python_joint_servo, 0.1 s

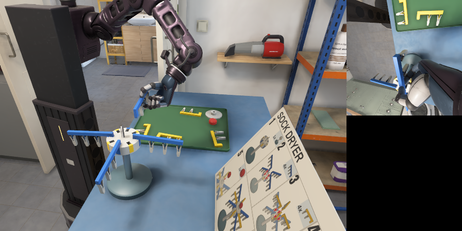R joints 33 128 -129 73 129 -71 -53, -251 -511 244, -83 55 -8, 10 0 -100, 4, tips 16 26 91, 15 46 92, 6 38 54, -9 36 48, -18 35 44. Torso joints 719. Base. Camera -759 -845 556, 78 35 -52, 41 -91 -1
arm.servo_j([0.584, 2.233, -2.250, 1.282, 2.248, -1.247, -0.918])
arm.gripper.move(0.004)
arm.move_thumb(0.016, 0.026, 0.091)
arm.move_index(0.015, 0.046, 0.092)
arm.move_middle(0.006, 0.038, 0.054)
arm.move_ring(-0.009, 0.036, 0.048)
arm.move_little(-0.018, 0.035, 0.044)
torso.move(0.719)
base.move(0.000, 0.000, 0.000)

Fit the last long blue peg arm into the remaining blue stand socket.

arm.servo_j([0.611, 2.238, -2.318, 1.363, 2.266, -1.177, -0.911])
arm.gripper.move(0.000)
arm.move_thumb(0.015, 0.031, 0.089)
arm.move_index(0.016, 0.040, 0.089)
arm.move_middle(0.006, 0.037, 0.054)
arm.move_little(-0.018, 0.034, 0.043)
